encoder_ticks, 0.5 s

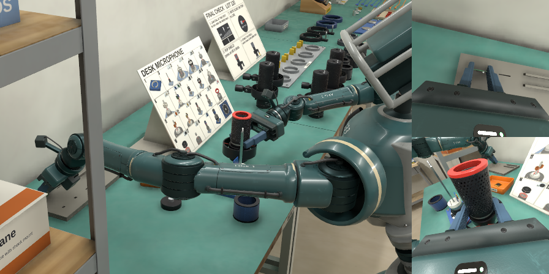R joints 81 50 -93 108 -30 21 -72, 476 -14 92, 20 95 -25, 98 -20 1, 53. L joints 92 43 -102 43 -96 46 -157, 717 484 34, 61 18 -77, 28 -96 0, 29. Torso joints 245. Base. Camera -403 1163 795, 59 -68 -43, -75 -66 3
2973,2616,990,3272,1703,2284,1228,53,3093,2534,888,2538,959,2570,257,29,245,0,0,2048

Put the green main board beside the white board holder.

2973,2616,991,3273,1703,2284,1228,44,3116,2538,892,2543,960,2595,250,0,245,0,0,2048
